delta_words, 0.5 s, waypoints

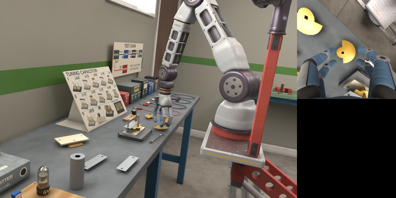R 106 401 1263, 0 100 0, 39 0 -92, 56, tips 19 -36 146, 18 36 147, -18 35 147, -18 -36 147. Base. Camera 442, 2 22 97, 100 -9 0

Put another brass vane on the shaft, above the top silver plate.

R down 26 near 1 tipaway 0 open 1t500499500i500501500m500501500r500499500 B500500500
